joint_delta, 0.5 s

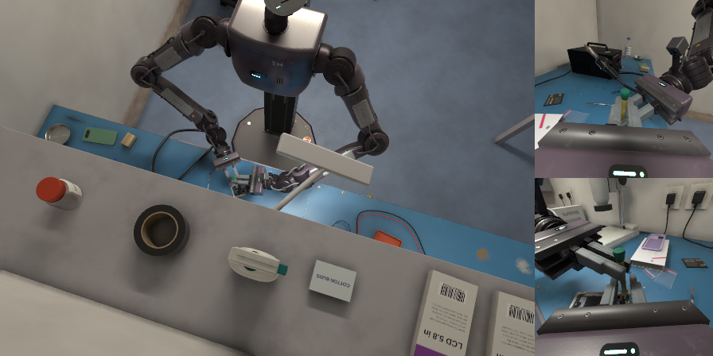R joints 44 52 -107 110 35 -15 49, 453 -39 89, 72 62 -33, 65 -76 0, 20. L joints 32 44 -68 97 -19 21 37, 448 -39 126, 18 -96 -21, -98 -18 0, 8. Torso joints 747. Base. Camera 781 200 1459, -27 -8 -96, -30 95 0

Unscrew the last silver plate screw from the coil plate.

R504558463555527517467500 L498501501502502497501492 B500500500
